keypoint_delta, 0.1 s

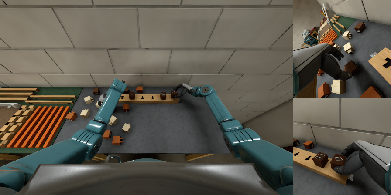R 214 562 468, -64 77 1, -1 -2 100, 34, tips 15 21 124, 21 70 125, 4 70 125. L -251 561 366, 0 100 0, 100 0 0, 60, tips 15 -10 125, 21 -84 126, 4 -84 125. Base. Camera 641, 0 79 61, 100 0 0

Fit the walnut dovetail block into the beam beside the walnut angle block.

R499502500502501514503502486t502527492i499483495m500490497 L500500500504500500495500500t500500500i500499500m500500500 B500500500
